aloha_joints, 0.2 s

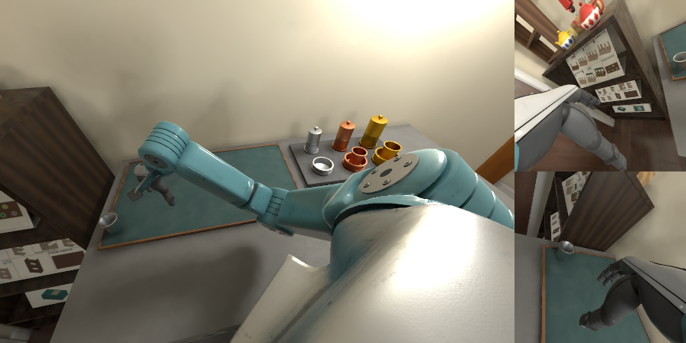R joints 40 14 -22 112 13 -101 24, 539 -168 916, -1 -1 -100, 100 5 -1, 70, tips 16 4 125, 21 89 126, 4 89 125. L joints 64 50 -38 120 51 -97 47, 516 257 1022, 0 0 -100, -100 0 0, 96, tips 15 12 123, 21 -106 124, 4 -106 125. Torso joints 279. Base. Head -52 45. Camera 130 -64 1336, 44 -55 -71, -79 -62 0
[1.123, 0.872, -0.669, 2.087, 0.885, -1.700, 0.820, 1.00, 0.015, 0.012, 0.123, 0.021, -0.106, 0.124, 0.004, -0.106, 0.125, 0.699, 0.247, -0.385, 1.953, 0.222, -1.761, 0.411, 0.73, 0.016, 0.004, 0.125, 0.021, 0.089, 0.126, 0.004, 0.089, 0.125, 0.279, 0.000, 0.000, 0.000, -0.904, 0.787]

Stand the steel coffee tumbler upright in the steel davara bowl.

[1.122, 0.873, -0.669, 2.087, 0.886, -1.699, 0.820, 1.00, 0.015, 0.012, 0.123, 0.021, -0.106, 0.124, 0.004, -0.106, 0.125, 0.823, 0.205, -0.515, 1.780, 0.267, -1.662, 0.440, 0.73, 0.016, 0.004, 0.125, 0.021, 0.089, 0.126, 0.004, 0.089, 0.125, 0.278, 0.000, 0.000, 0.000, -0.903, 0.786]
